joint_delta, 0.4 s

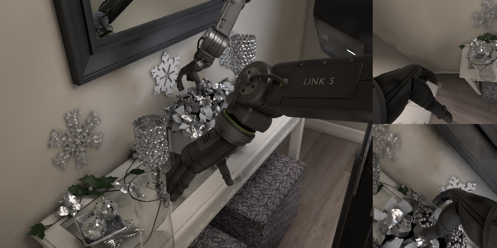R joints 81 75 -118 122 27 -71 115, 418 -377 1017, 0 0 -100, 71 -71 0, 60, tips 12 3 104, 20 75 105, 6 75 105, -8 34 55, -18 33 50. L joints 107 65 -125 127 46 -57 79, 479 241 1131, 0 0 -100, -100 0 0, 81, tips 13 10 103, 18 -89 104, 3 -90 105, -11 -90 102, -24 -88 86. Torso joints 919. Camera 545 682 1525, -9 -85 -52, -99 13 -5

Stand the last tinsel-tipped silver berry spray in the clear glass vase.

R467477495470473520531501t500500500i500500500m500500500r500500500l500500500 L500500500501500500500500
